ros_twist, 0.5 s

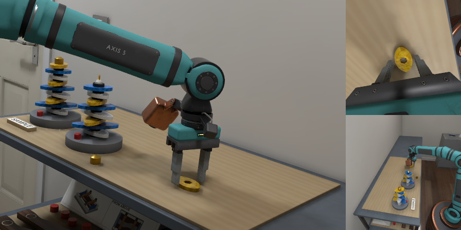R 693 -239 30, 0 0 -100, -100 2 0, 58. Base. Camera 61 -1079 417, 55 80 -23, 84 -54 11

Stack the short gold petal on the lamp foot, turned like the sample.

twist: {linear: {x: -0.001, y: 0.000, z: -0.006}, angular: {x: 0.00, y: 0.00, z: 0.00}}
gripper: {position: 0.035}
cmd_vel: {linear: {x: 0.000, y: 0.000}, angular: {z: 0.000}}
